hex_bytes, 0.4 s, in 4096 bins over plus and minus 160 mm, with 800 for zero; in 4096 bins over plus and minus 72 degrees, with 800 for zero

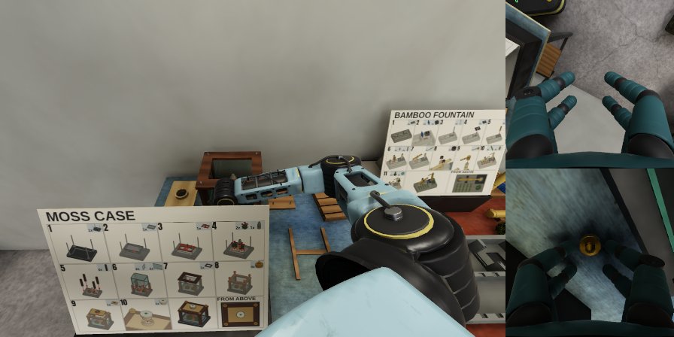R -74 635 326, 0 100 0, 56 0 83, 35, tips 18 -25 131, 19 26 131, -19 26 131, -19 -26 131. L -550 401 -23, 0 100 1, -84 0 -55, 36, tips 19 26 131, 19 -26 131, -19 -26 131, -19 26 131. Base. Head -39 44. Camera 653, 0 70 72, 100 0 0

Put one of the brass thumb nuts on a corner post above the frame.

8028047FC800800800CF28008728018007927FD8007887FF8008787FF800800800800800800AE8800800800800800800800800800800800800800800800800800
